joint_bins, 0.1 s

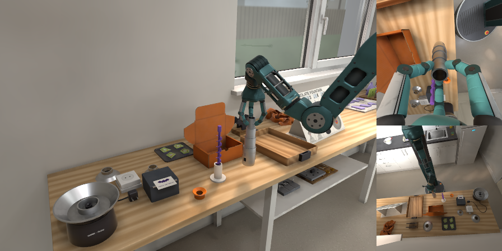R joints -8 20 111 -35 -105 -138, 494 -7 1040, 0 -1 -100, -62 79 -1, 26, tips 0 -21 152, 19 11 152, -18 11 152. Torso joints 798. Base. Camera -21 819 1387, 69 -63 -36, -68 -73 -3

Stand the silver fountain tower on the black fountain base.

136 137 124 130 126 122 19 128 129 127 126 127 126 130 127 126 128 128 128 128
